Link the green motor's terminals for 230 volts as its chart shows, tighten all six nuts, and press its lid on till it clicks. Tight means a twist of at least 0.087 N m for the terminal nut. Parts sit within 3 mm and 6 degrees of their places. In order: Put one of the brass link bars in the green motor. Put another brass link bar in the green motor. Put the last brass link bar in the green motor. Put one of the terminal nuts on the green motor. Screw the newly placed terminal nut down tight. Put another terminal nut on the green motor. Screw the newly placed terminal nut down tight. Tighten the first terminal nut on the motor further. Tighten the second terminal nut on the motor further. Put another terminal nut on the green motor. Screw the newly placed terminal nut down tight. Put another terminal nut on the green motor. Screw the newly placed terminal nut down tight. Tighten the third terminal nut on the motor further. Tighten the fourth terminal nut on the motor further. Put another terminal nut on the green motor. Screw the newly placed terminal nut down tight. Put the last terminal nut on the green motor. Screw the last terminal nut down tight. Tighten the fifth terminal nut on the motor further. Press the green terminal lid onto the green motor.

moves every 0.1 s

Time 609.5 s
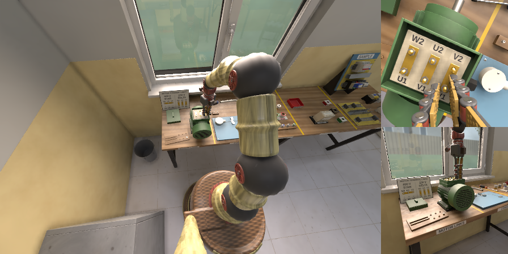C559 R531683394500600499584500555014e542548314

R491471492501494500500
R479472482500486500500
R465479472500474500500
R456492465500464500500
R452507462500456501500
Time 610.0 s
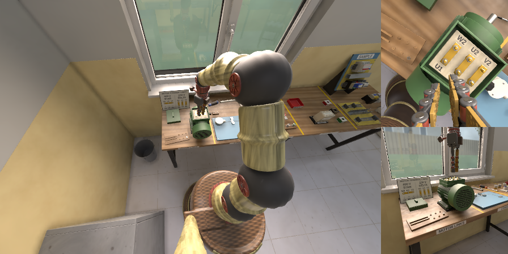C559 R520672386501600500566499575014e537541302

R454519464499451501500
R460532468499449501500
R467543472499449501500
R477553480499449501500
R487558487499451501500
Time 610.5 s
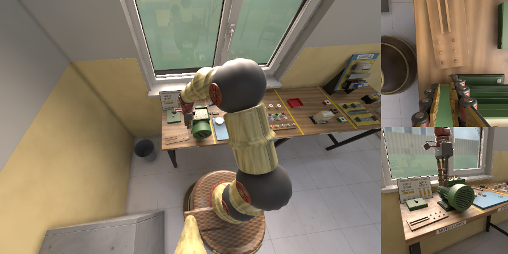C559 R498690370501600500476500597014e527546304

R496556494500458501500
R500550497500466502500
R502542499500479502500
R502534499501490501500
R502525499501496500500
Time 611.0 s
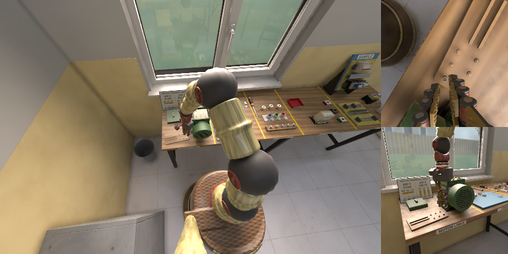C559 R497714368500600499432501573014e521559316

R501518498
R501509499
hold
hold
hold
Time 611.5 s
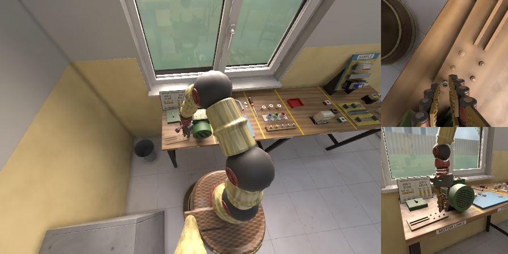C559 R497721368500600500430500572014e520562319

R501504499500501501500
R501509499
R502511499500501500500
R501508500
R501506499
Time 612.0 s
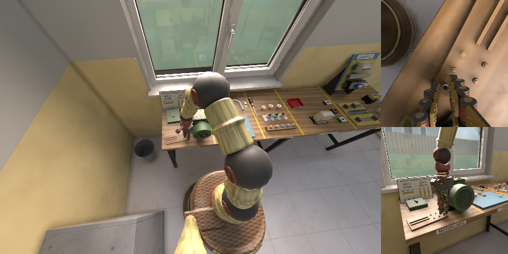C559 R497724368500600500431500573014e519565321

R501503499
hold
hold
R501499499500500500486
hold
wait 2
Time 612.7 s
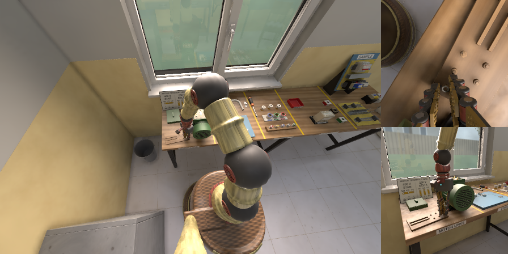C559 R497726368500600500431500573014e519566321

hold
hold
hold
hold
hold
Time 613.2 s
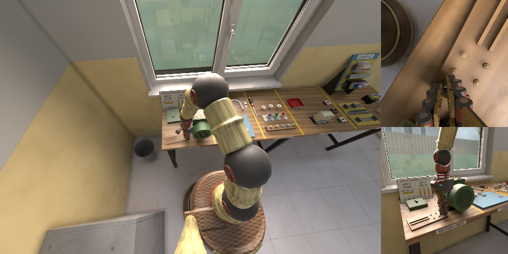C559 R497726368500600500431500573007e519566321

hold
hold
hold
R501487499
R501475499500499500500
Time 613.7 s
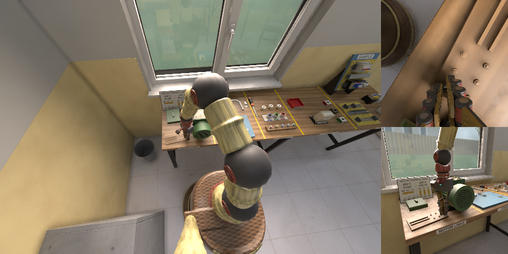C559 R497725368500600500431500573006e519565320

R500463500500491500500
R501460499500480500500
R500457500500465500500
R501458500499453500500
R501458501499446500500
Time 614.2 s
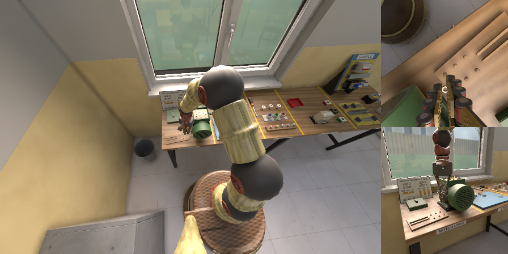C559 R497707368500600501410500543006e524552310

R502458502499445501500
R505458504500444500500
R508459507500444500500
R512462511500444500500
R516465515499445500500
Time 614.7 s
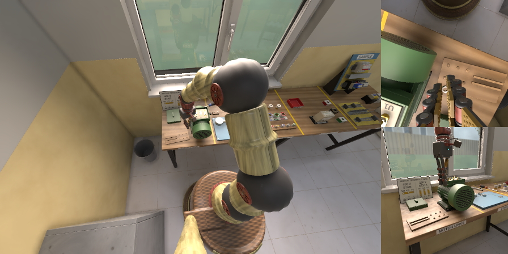C559 R499684372500600500420500440006e530543301

R520469519499445500500
R523473523500445500500
R526480525501444500500
R527485526501444500500
R528490527500444500500
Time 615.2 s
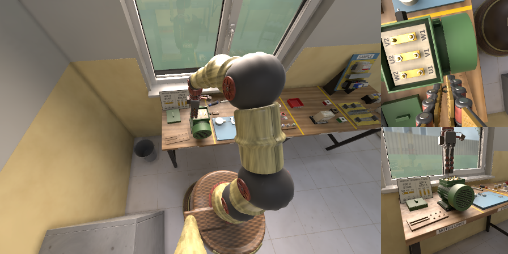C559 R510673382500600500497500400006e535541303

R529494529500444500500
R530500528501444500500
R529504527501445501500
R527509525501445501500
R523514522501446500500
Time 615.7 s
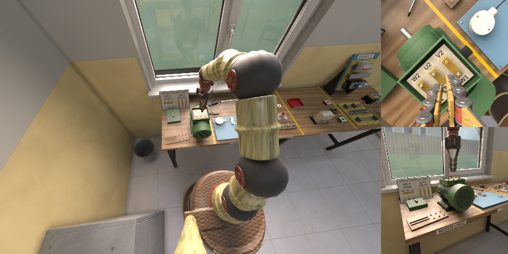C559 R524673397500600499582500443006e540546312

R516516515501456500500
R510514508501469500500
R504508502501484500500
hold
hold
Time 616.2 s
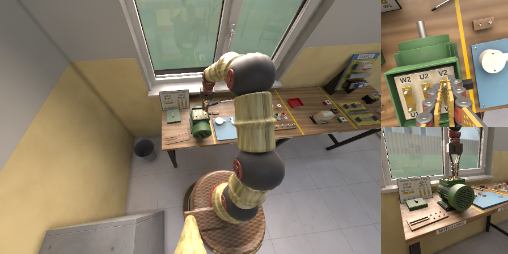C559 R530680403500600500600500497006e541550317

hold
R501500499
R501502499
R501504499
R501504499
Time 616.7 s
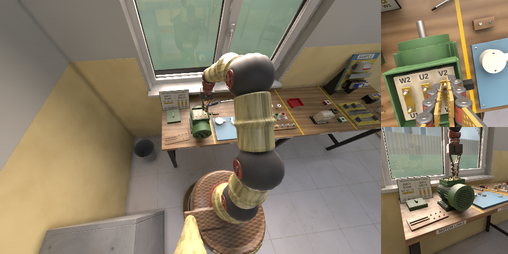C559 R530681403500600500600500497006e541550318

R502504499
R502504499
R501503499
R501501499
hold
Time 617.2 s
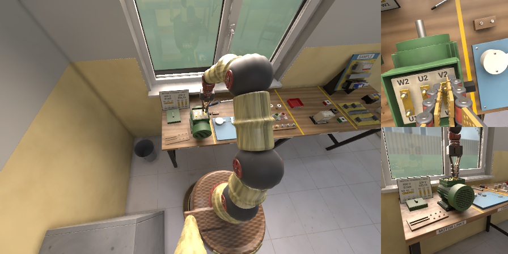C559 R530683403500600500600500497006e541551319

hold
R501501499500511500500
R501501499500524500500
R502501499500540500500
R502501500500551500500
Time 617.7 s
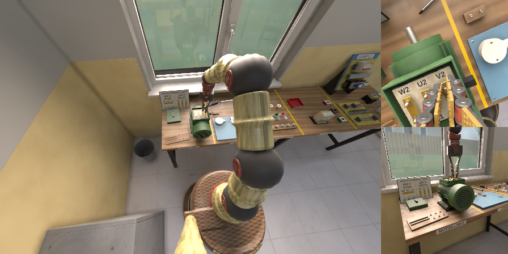C559 R530683403500600500594500466006e541552320

R502501500500556499500
R502501500500557499500
R502501499500557499500
R502501499500557499500
R502501499500557499500
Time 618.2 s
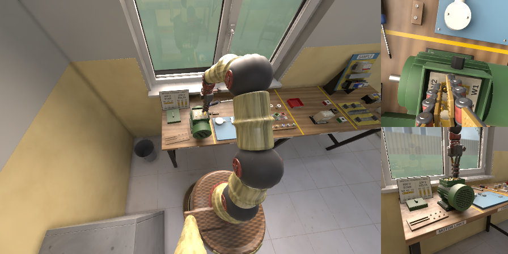C559 R530683403500600500522500403006e541552320

R502501499500558499500
R502501499500558499500
R502501499500557500500
R502501499500557500500
R502501499500558499500
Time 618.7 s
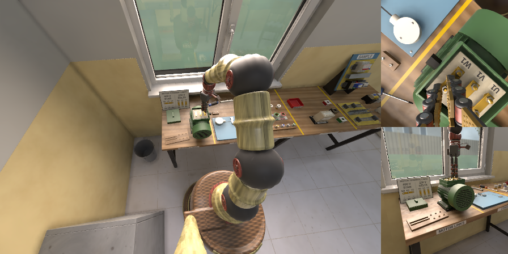C559 R530683403500600500437499423006e541552320

R501501499500558499500
R501501499500557499500
R501501499500557500500
R501501499500557500500
R501501499500558500500
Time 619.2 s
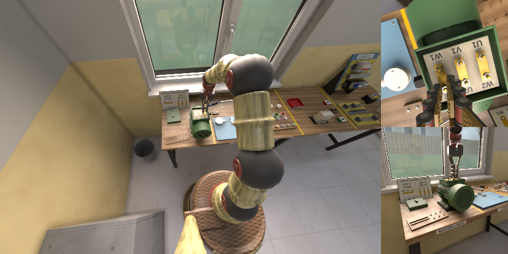C559 R530683403500600500401500513006e541552320

R501501499500558499500
R501501499500558499500
R501501499500557499500
R501501499501557500500
R501500499501557500500
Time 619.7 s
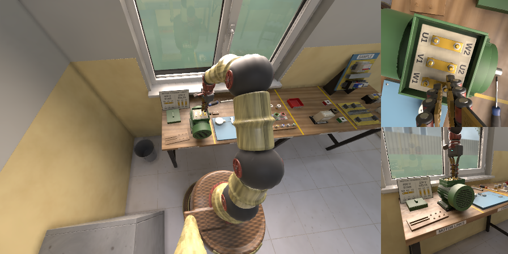C559 R530683403500600500469500595006e541551320

R501500499500558499500
R501500500500558499500
R501500500500557499500
R501499500500553500510
R501499500500535500508
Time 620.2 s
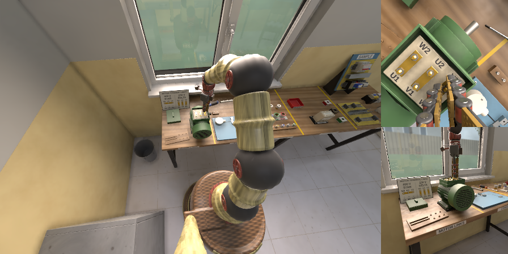C559 R530683403500600500563500578006e541551319

hold
R501499499500503499500
hold
hold
R501497499501496500500
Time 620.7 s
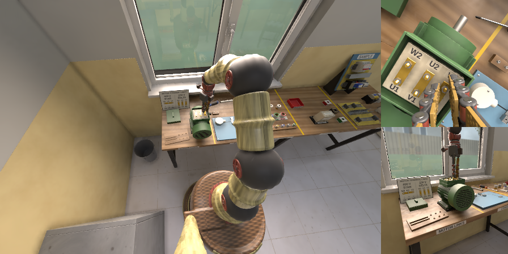C559 R530683402501600500572500569014e541551319

R502496499501476501500
R502494499500454501500
R502495499500442501500
R501496499500439500500
R502498499500439500500
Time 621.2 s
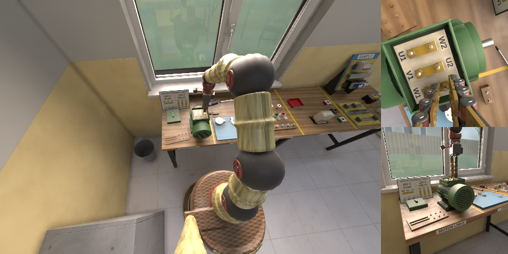C559 R530682402500600500505500600014e541551318

R502498500500439500500
R502499500500439501500
R501499499500439501500
R501499499500439501500
R501498499500439500500
